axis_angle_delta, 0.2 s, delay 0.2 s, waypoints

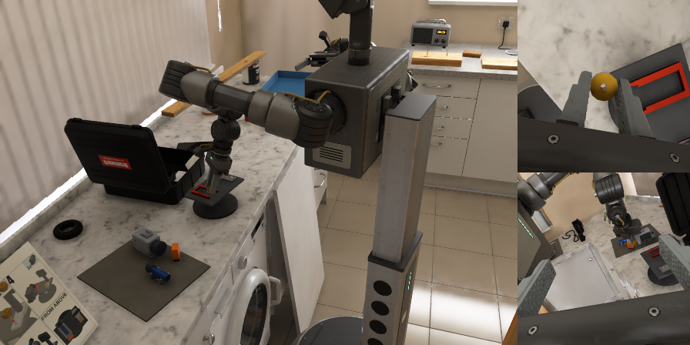R 338 -275 1356, 14 99 -7, 97 -15 -17, 110. L 463 214 1074, 19 27 -94, 82 -58 0, 27. Base. Camera -428 1258 1927, 48 -72 -51, -85 -53 -5

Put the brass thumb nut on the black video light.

right position: 0.0 0.0 0.0
left position: 2.6 -14.5 -1.0; rotation: 0.00 -0.07 -1.00 4.8; gripper: 2.2
base: 0.0 0.0 0.1
